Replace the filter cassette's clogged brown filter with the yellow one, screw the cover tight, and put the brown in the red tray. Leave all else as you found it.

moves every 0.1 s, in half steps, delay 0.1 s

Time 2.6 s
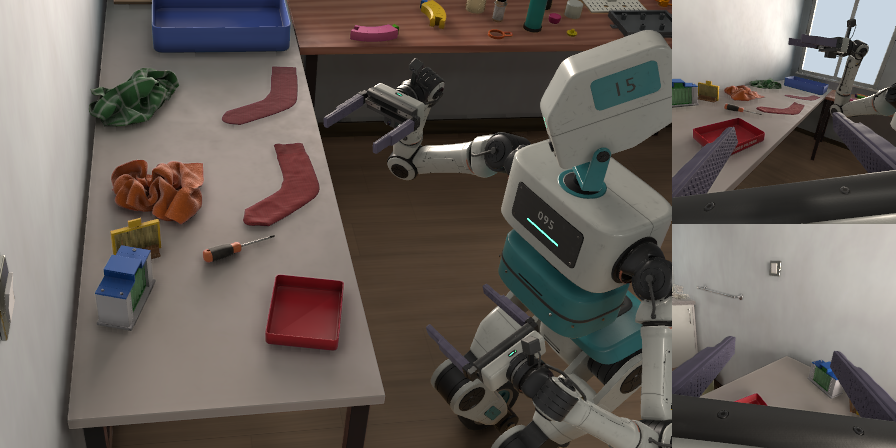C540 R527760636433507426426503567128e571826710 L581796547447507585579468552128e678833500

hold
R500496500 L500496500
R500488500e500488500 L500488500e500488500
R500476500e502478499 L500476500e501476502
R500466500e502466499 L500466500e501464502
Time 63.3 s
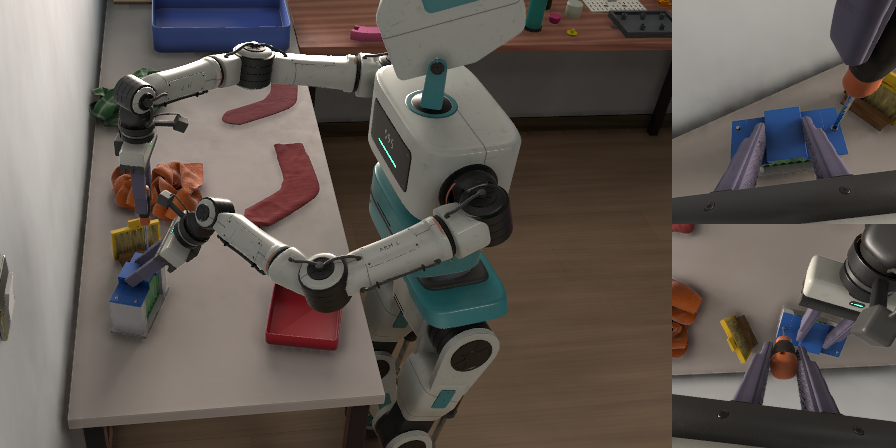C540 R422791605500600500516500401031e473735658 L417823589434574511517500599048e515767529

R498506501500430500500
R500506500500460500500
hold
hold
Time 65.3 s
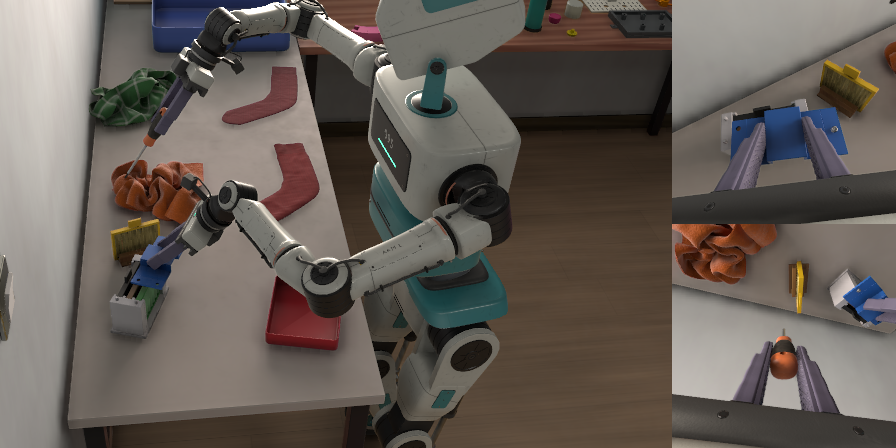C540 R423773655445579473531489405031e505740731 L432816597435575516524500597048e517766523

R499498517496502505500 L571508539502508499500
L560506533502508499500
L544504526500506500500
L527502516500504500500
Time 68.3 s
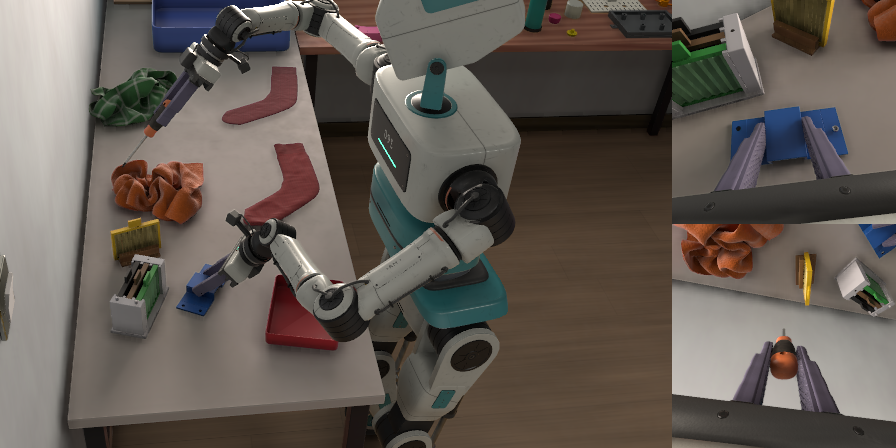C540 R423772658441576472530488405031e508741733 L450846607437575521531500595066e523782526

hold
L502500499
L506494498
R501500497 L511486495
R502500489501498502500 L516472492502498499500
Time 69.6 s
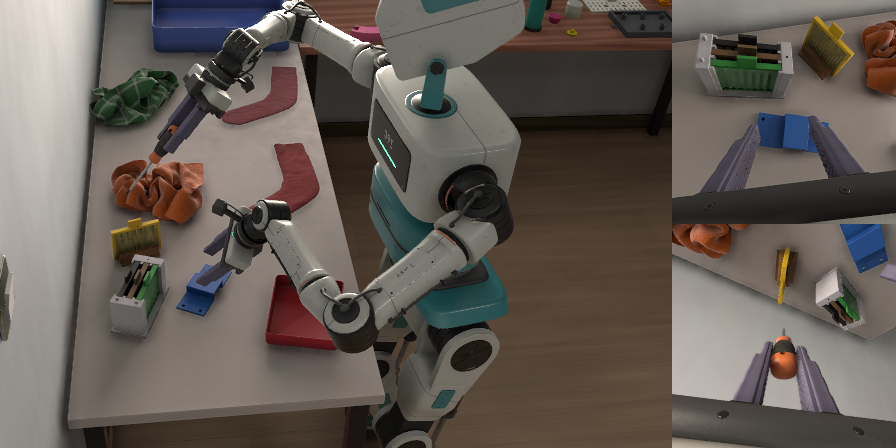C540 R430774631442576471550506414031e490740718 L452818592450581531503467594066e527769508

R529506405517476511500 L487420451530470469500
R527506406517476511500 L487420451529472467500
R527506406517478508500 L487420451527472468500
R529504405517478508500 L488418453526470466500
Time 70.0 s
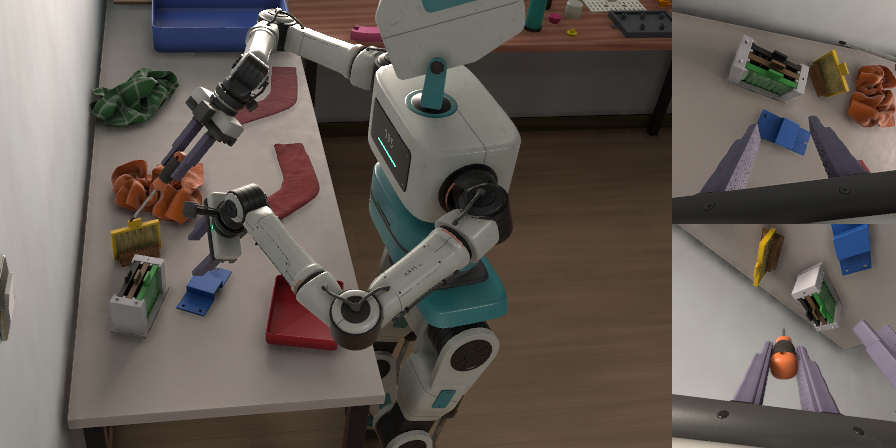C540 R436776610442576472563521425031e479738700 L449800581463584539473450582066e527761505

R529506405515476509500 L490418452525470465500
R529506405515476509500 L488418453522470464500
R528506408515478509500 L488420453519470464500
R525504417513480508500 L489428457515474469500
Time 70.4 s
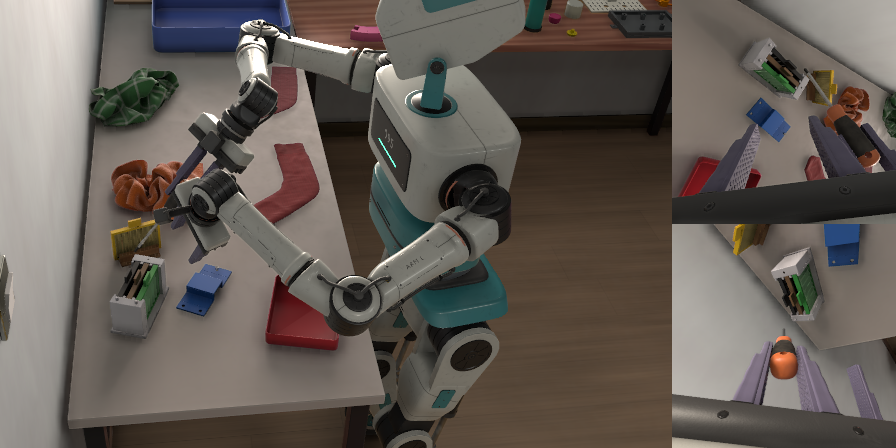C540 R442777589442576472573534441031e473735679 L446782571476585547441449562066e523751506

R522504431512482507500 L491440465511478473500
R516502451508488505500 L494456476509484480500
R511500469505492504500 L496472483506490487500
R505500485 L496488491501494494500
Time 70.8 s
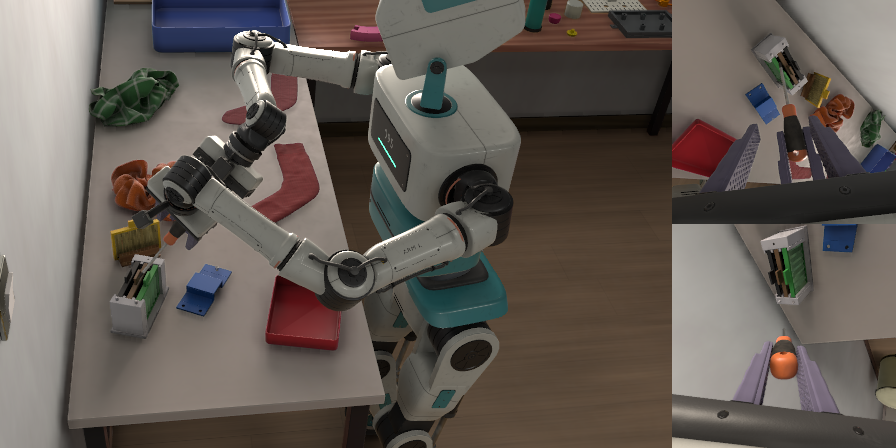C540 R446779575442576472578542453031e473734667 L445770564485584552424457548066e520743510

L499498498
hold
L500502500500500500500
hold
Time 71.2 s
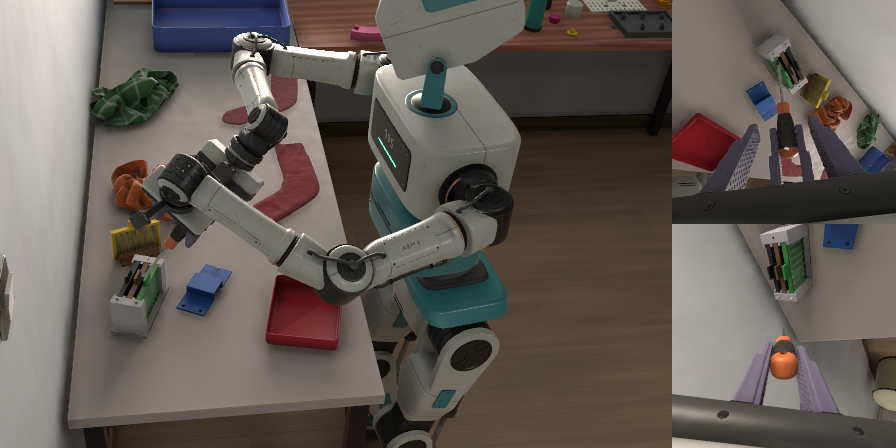C540 R446779574442576471578542454031e473734667 L444769563485584552422458547066e520743510

L501500502500500500493
R500498500 L498506504
L497514507500500500493
L494526513502502499493
L490536518
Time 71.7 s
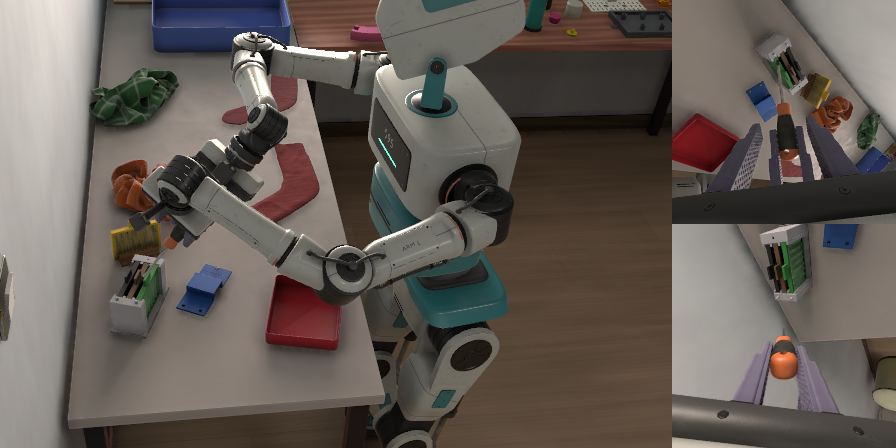C540 R446779574442576471578542454031e473734667 L444771564485584552422458547052e520745510

L491542523
L492540524
L493536522
L494532520
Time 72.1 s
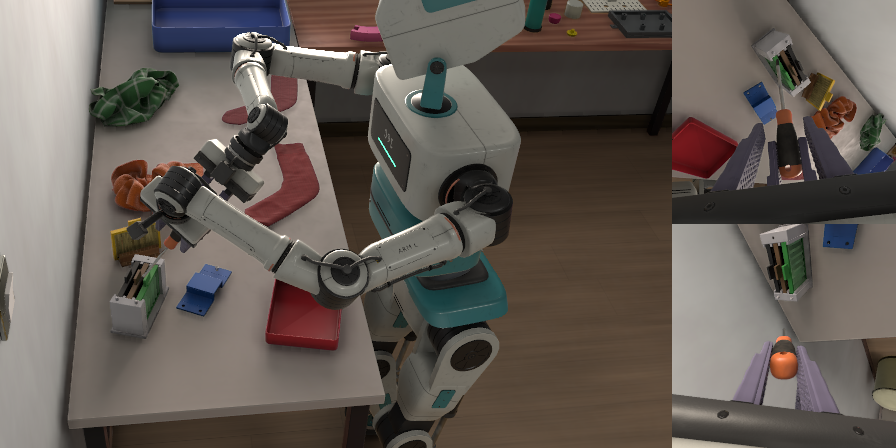C540 R446779574442576471578542454031e473734667 L442780569486584552422458547052e519749513

L497522514
L497512507
L499506503
hold
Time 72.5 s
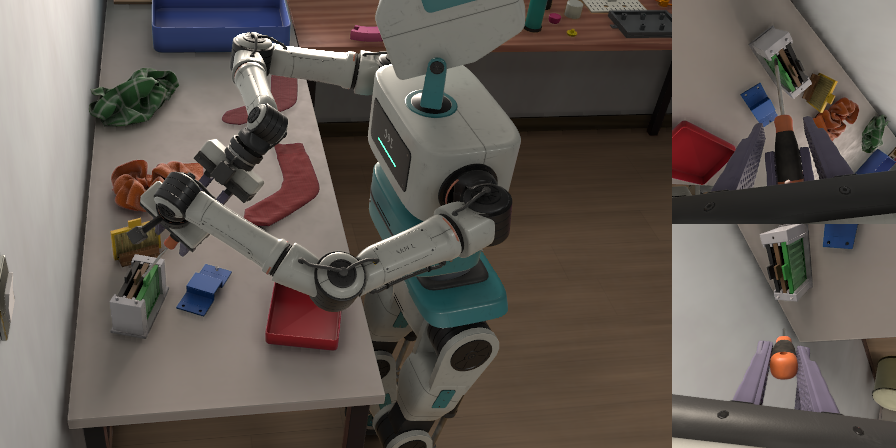C540 R446779574442576471578542454031e473734667 L441784572486584552422458547052e519751513

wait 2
L500498500500500500460
L500498500500500500460
L500500500500500500460
hold
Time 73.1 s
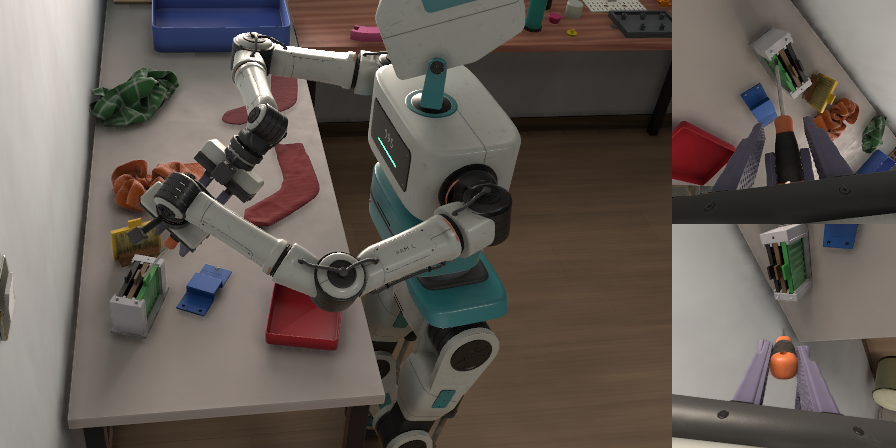C540 R446779574442576471578542454031e473734667 L441784572486584552422458547035e519751513

L500500500500500500465
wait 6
R500500500500500500519
hold
hold
hold
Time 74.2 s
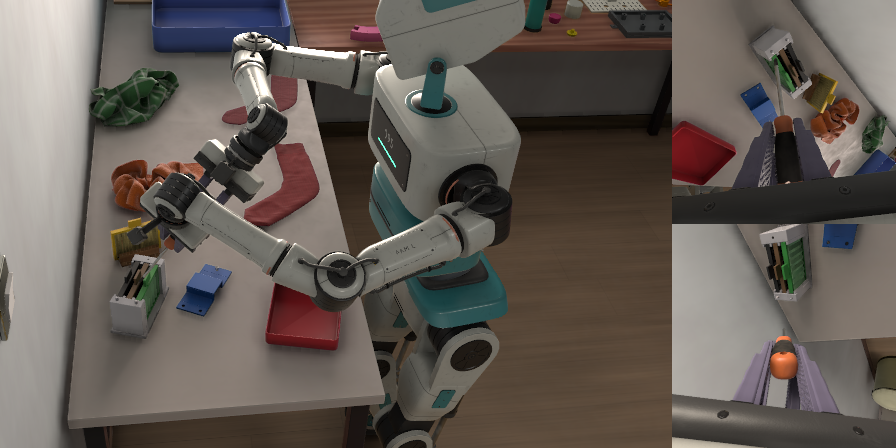C540 R446779574442576471578542454046e473734667 L441784572486584552422458547026e519751513

hold
hold
R504494502
R512486507
R522472512 L502500499501500502500
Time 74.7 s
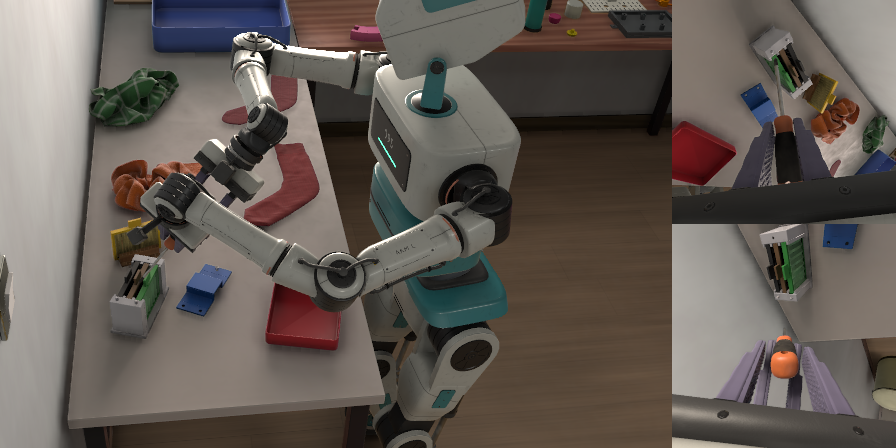C540 R446778574442576471578542454050e473733667 L441784572486584552422458547026e519751513

R533458517500502500500 L504502499499502503500
R534458523494508494500 L511510495495508508500
R529468529482518488500 L521522489491516515500
R512494533471532478500 L531540485486526526500
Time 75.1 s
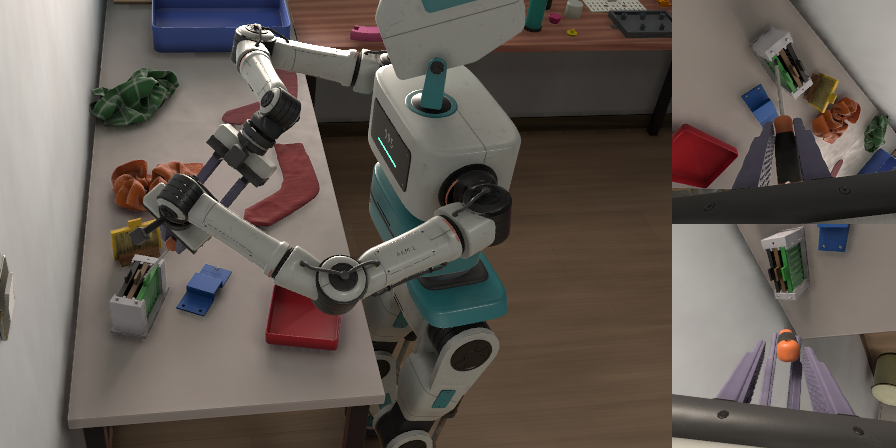C540 R453769578443576471577538449050e473729671 L443786571484585551427455551026e521753510

R490524533460544469500 L540558481480538535500
R476546533450556461500 L543572479474546541500
R465558535447562456500 L542582477470548541500
R461564532447564451500 L541586478467550541500
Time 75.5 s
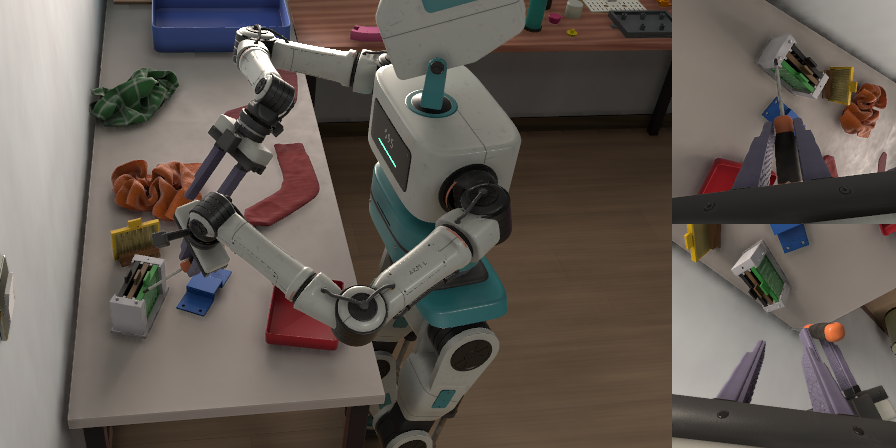C540 R451775586450579464556498417050e474741684 L452800566473587542460450577026e533762499

R461566532447566448500 L539588479464550540500
R463566534452568448500 L536590481462550537500
R461566535455568446500 L534592483461550535500
R460566533457568442500 L528590484461546532500
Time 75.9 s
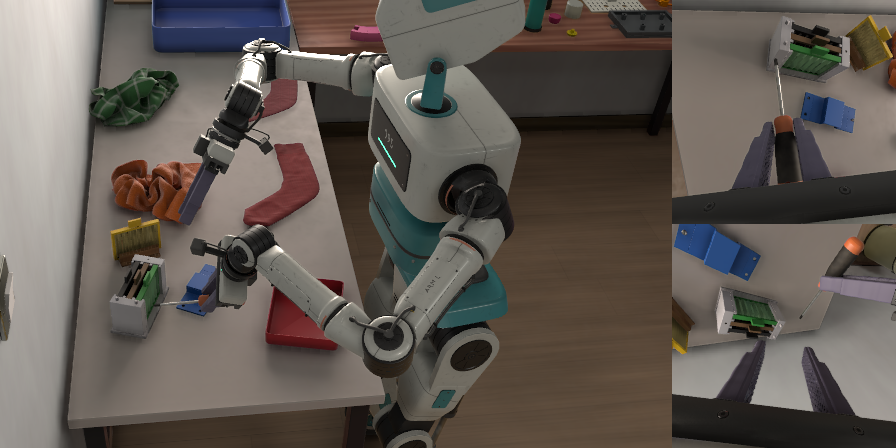C540 R442790593461581455500452413050e479756697 L460820562461587531507470595026e545770492

R463566534461568440500 L522584486464540526500
R463564534463566440500 L517570489472530519500
R461564535466566441500 L511554495482520512500
R463564534468568437500 L507538496492510505500
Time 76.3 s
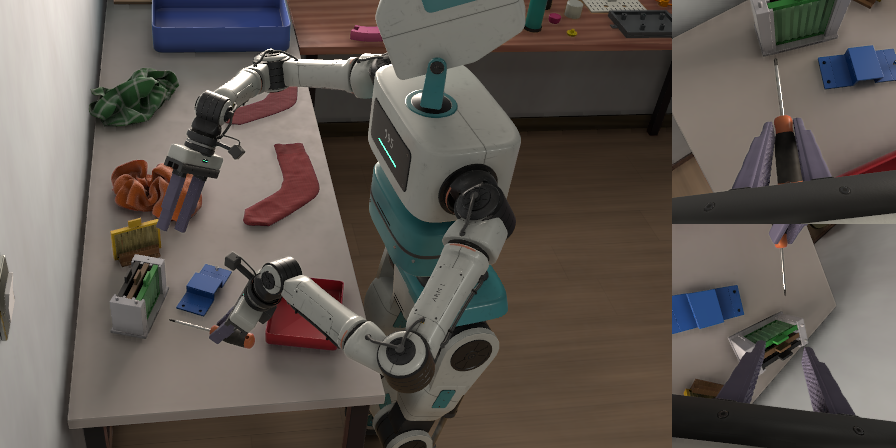C540 R433805601474581447436445447050e484765703 L464838559452585522537497593026e550775491

R463564534472568435500 L502524496497504502500
R464560533477562439500 L499512498
R470552527481554445500
R475540521486542457500 L500498500
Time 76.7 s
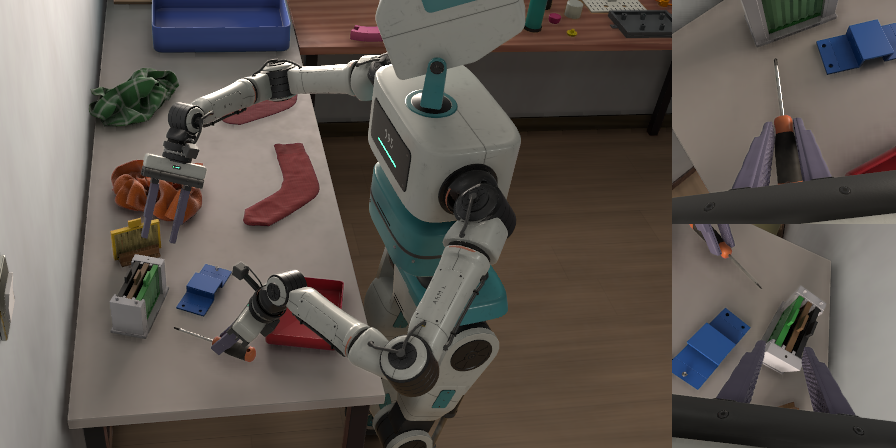C540 R425818608485579441402479498050e487771703 L465843559451584521540500592026e551776492

R483528514490528471500
R491514508495516484500
R498506504498506494500
hold
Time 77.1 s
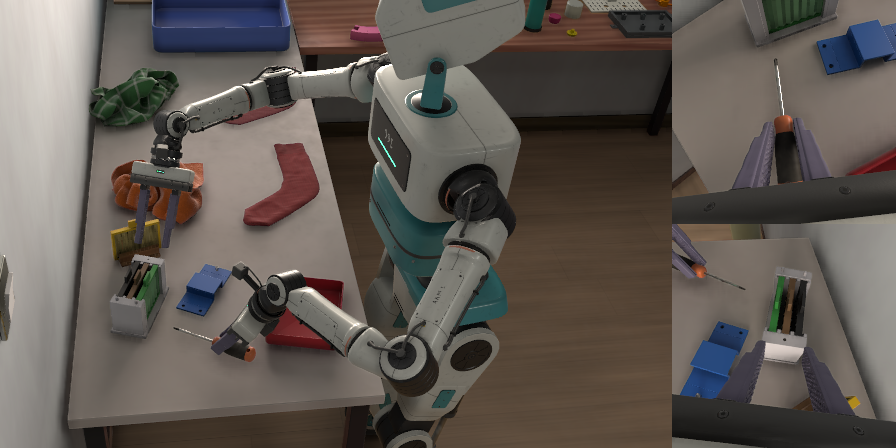C540 R422824611489577438401500517050e487773702 L465843559451584521540500592026e551776492

L500500500
hold
L500502500
L500506500
L500512500499498498500
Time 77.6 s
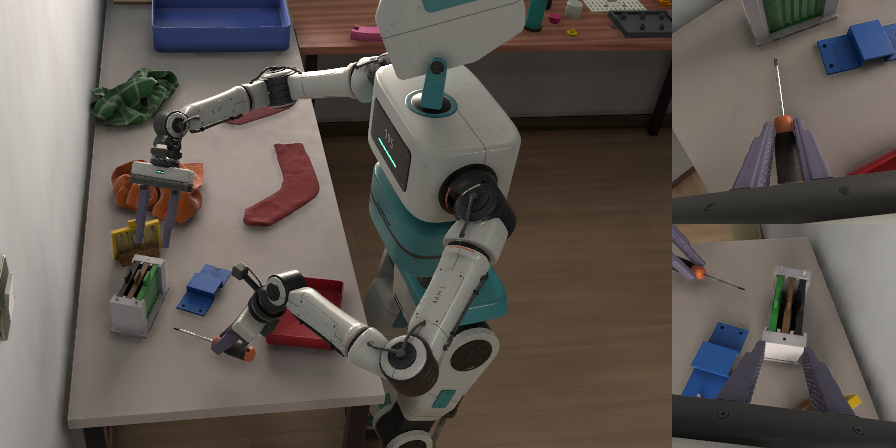C540 R422824611489578438401500517050e487773702 L465843558451584521540500592026e551776492

L500518500
L500520500
L500516500
L499510498500500500500
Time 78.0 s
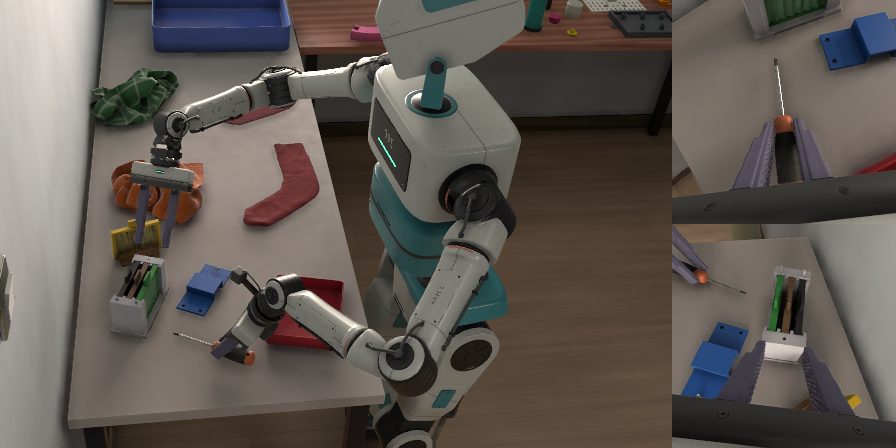C540 R422824611489578438401500517050e487773702 L465847558451585520539500592026e551778493

L499506498
L500504500
hold
hold
hold
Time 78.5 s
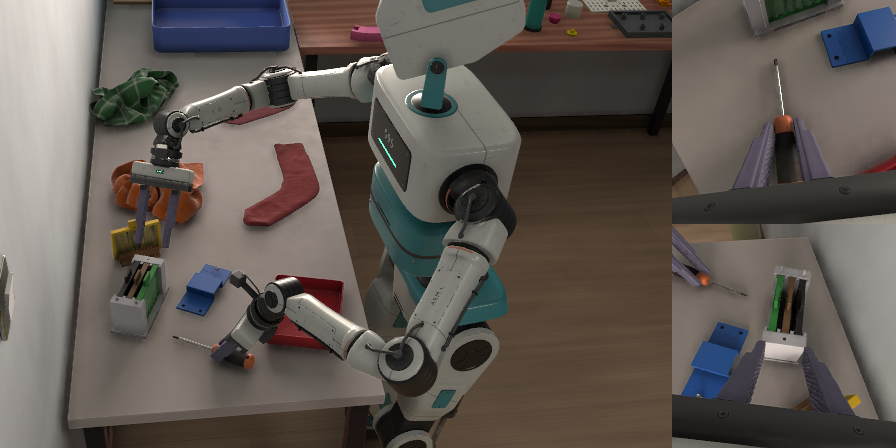C540 R422824611489578438401500517050e487773702 L464848558452585520539500592026e551779493

R500500500500500500524 L501500502500500500524
hold
L500500500
hold
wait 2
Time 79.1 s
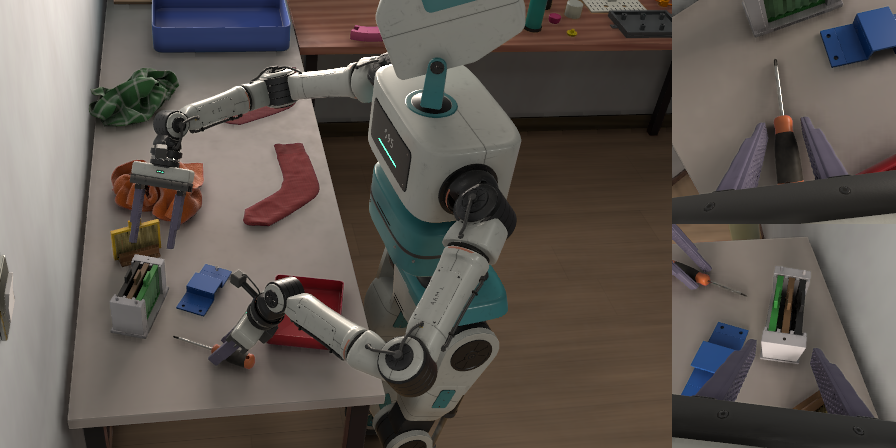C540 R422824611489578438401500517074e487773702 L464848558452585520539500592050e551779493

hold
L503494498
L508486497
L506472498
L499462506500498500500
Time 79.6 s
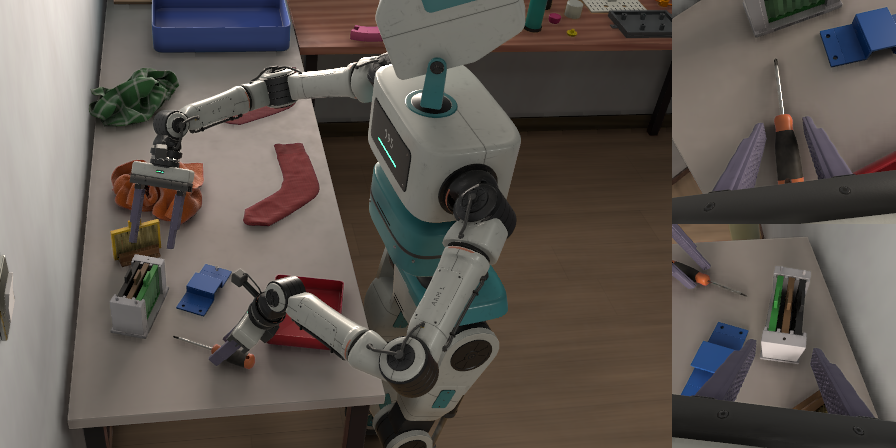C540 R422824611489578438401500517074e487773702 L466846558452585520539500592050e551777492

L482454516501494502500e474484505
L465450530501492502500
L444448542499492503500
L427448550501490504500
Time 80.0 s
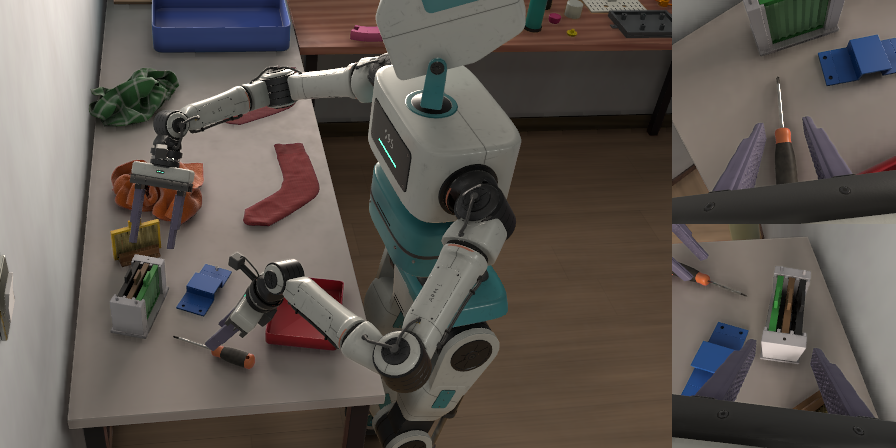C540 R422824611489578438401500517074e487773702 L460836563450584518534500594050e543775496

L422448553502488506500
L421448554502486506500
L421448554501488504500
L421448554501488504500
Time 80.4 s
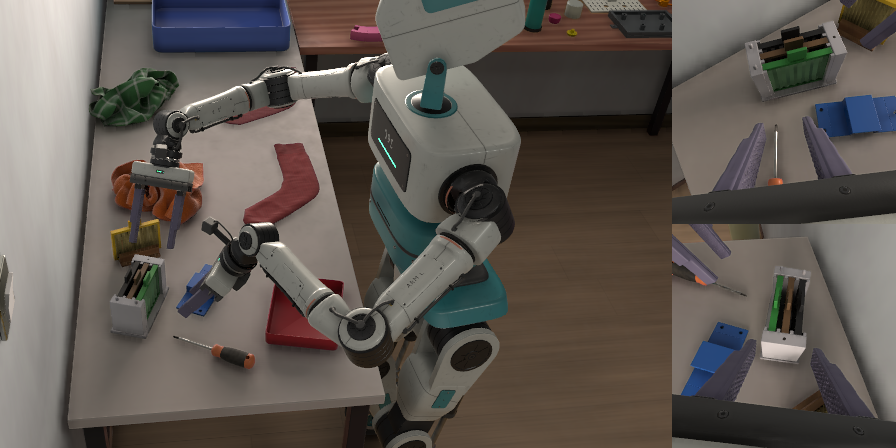C540 R422824611489578438401500517074e487773702 L443824575445582514526500597050e527773511

L429454549502488506500
L441462541502492506500
L458472527501494504500
L473482518
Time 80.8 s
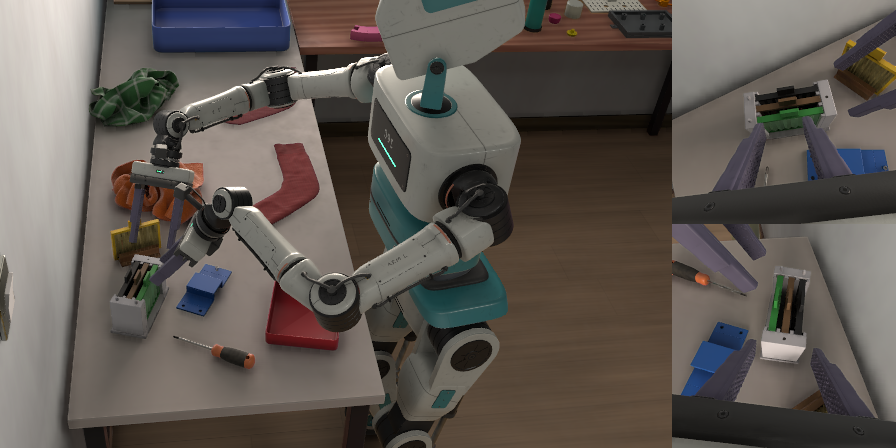C540 R422824611489578438401500517074e487773702 L428815585442581511518500598050e518768524

L487492509501498502500
hold
hold
hold
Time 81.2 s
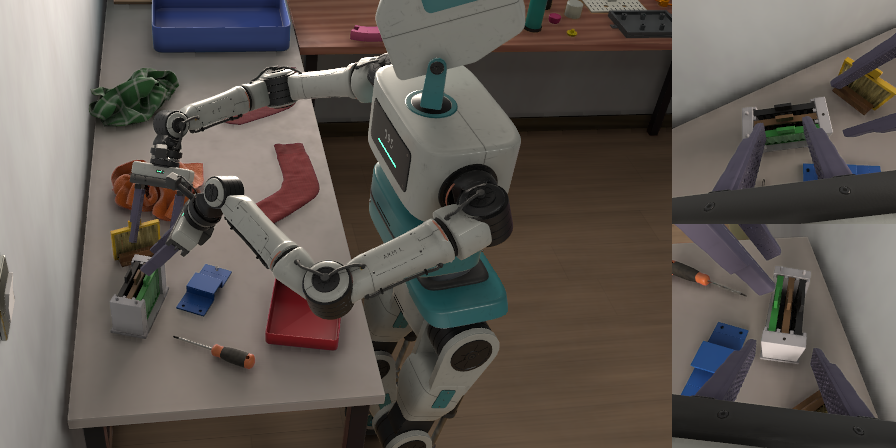C540 R422824611489578438401500517074e487773702 L426813587441580510517500599050e517768526

hold
R499508496 L496508501500500500497
R498518487 L487518502500500500497
R498532475 L476532504
R496542464 L470542505499502503500
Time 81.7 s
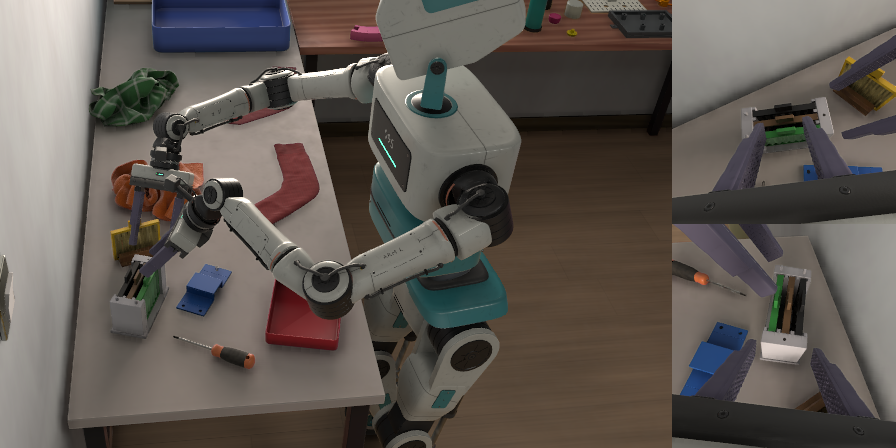C540 R422826609489578438401500517074e486775699 L424816587441580510517500599047e516769528

R493552459 L470542505
R492558455 L474534505
R493558457 L482522502
R494552458501502502500 L491512501
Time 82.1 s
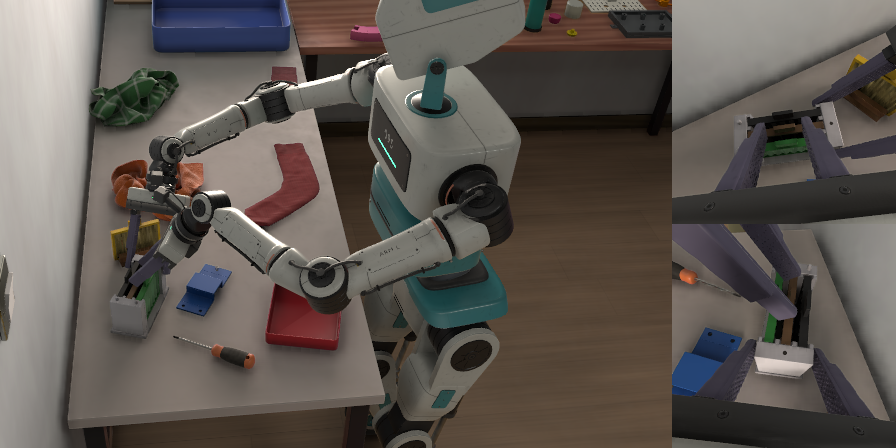C540 R421838600490578438401500517074e485780689 L418824588441580511518500598047e515771533

R495540467
R496530479
R497518488500500500500
R500510493
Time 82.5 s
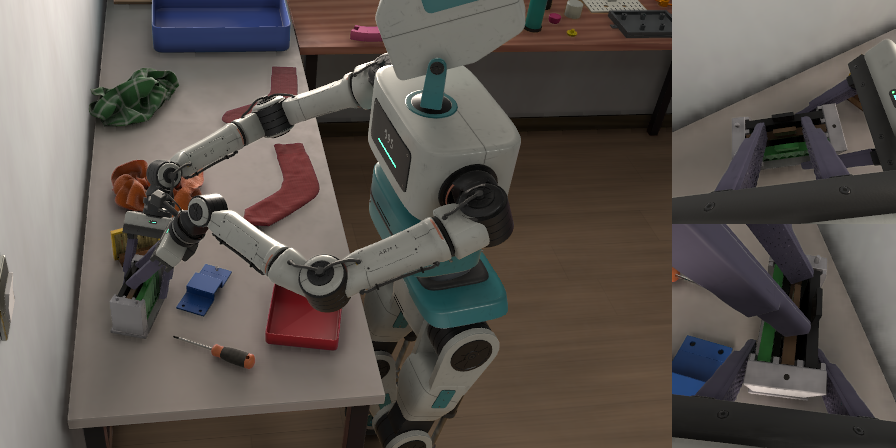C540 R419847594489578438402500518074e485782682 L417825588440580511518500598047e515771533

R499504498 L500500500
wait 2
R500502500500500500460 L500502500500500500460
R500502500500500500460 L500500500500500500460
R500502500500500500460 L500500500500500500460
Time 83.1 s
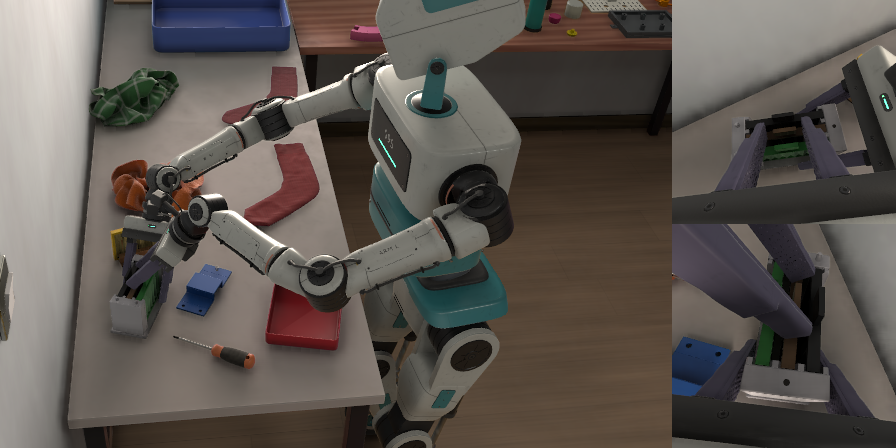C540 R419847593489578438402500517074e485783681 L417825588440579510518500598047e515771533

L498500501500500500460
R500502500503500501460 L499500498500500500471
R500502500503500501490
R500502500501500502490
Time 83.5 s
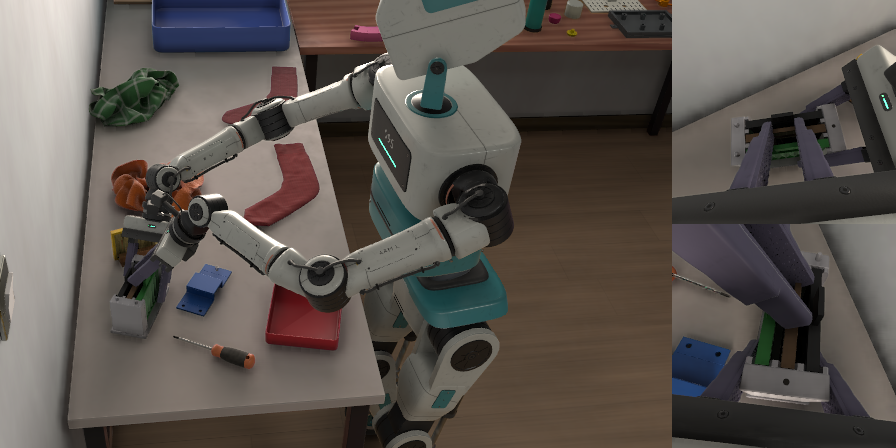C540 R419847593489578438402500518067e485782681 L417825589440579511518500598028e516771533

R500502500501500502490
hold
R500504500503500501500
R500510500 L499496498
R498516501504500499500 L500492500
R499522503 L498486501
R499526503507500500500 L498478501
